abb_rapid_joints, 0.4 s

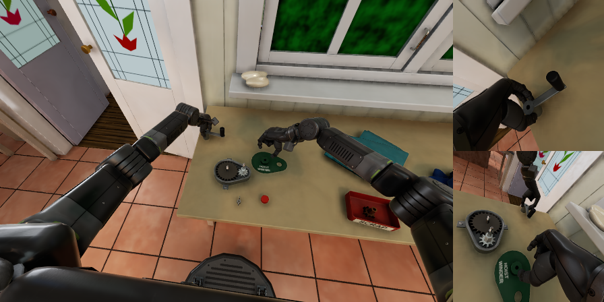R joints 57 32 -69 73 82 -46 -22, 554 -98 91, -3 11 -99, 61 79 7, 30, tips 15 16 124, 15 78 126, 6 43 74, -10 40 66, -21 39 60. L joints 56 14 -49 39 40 -44 9, 675 184 40, 0 0 -100, -99 17 1, 23, tips 15 -28 124, 25 -65 125, 5 -66 125, -10 -43 56, -22 -42 51. Torso joints 334. Base. Head 7 51. Camera 76 9 679, 61 8 -79, 12 -99 0
T_ROB_R: MoveAbsJ [57.4,31.7,-69.4,73.1,81.8,-45.7,-22.0], vmax, fine, tool0;
T_ROB_R: g_MoveTo 29.6;
T_ROB_R: Set_thumb [15.2,15.9,124.1];
T_ROB_R: Set_index [15.0,77.8,125.5];
T_ROB_R: Set_middle [6.1,43.2,74.3];
T_ROB_R: Set_ring [-9.8,40.4,66.2];
T_ROB_R: Set_little [-21.0,38.8,59.7];
T_ROB_L: MoveAbsJ [55.7,13.7,-49.2,38.8,40.4,-43.9,9.1], vmax, fine, tool0;
T_ROB_L: g_MoveTo 23.2;
T_ROB_L: Set_thumb [15.4,-27.6,124.2];
T_ROB_L: Set_index [24.8,-65.2,124.8];
T_ROB_L: Set_middle [5.1,-66.3,125.0];
T_ROB_L: Set_ring [-10.3,-43.1,55.6];
T_ROB_L: Set_little [-21.9,-41.5,51.0];
Set_torso [334.1];
Set_base [0.0,0.0,0.0];
Set_head [6.9,50.9];

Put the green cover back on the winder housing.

T_ROB_R: MoveAbsJ [58.6,28.0,-70.1,66.1,85.5,-50.4,-38.6], vmax, fine, tool0;
T_ROB_R: g_MoveTo 29.9;
T_ROB_R: Set_thumb [15.3,16.0,124.1];
T_ROB_R: Set_index [15.0,77.6,125.5];
T_ROB_R: Set_middle [6.1,43.1,74.1];
T_ROB_R: Set_ring [-9.9,40.4,65.5];
T_ROB_R: Set_little [-20.8,38.8,59.8];
T_ROB_L: MoveAbsJ [55.7,13.7,-49.2,38.7,40.4,-43.8,9.0], vmax, fine, tool0;
T_ROB_L: g_MoveTo 8.6;
T_ROB_L: Set_thumb [17.3,-55.4,114.3];
T_ROB_L: Set_index [22.4,-52.7,120.8];
T_ROB_L: Set_middle [5.5,-51.4,118.9];
T_ROB_L: Set_ring [-10.4,-43.3,55.1];
T_ROB_L: Set_little [-21.4,-41.3,51.8];
Set_base [0.1,-0.1,0.0];
Set_head [6.8,51.0];
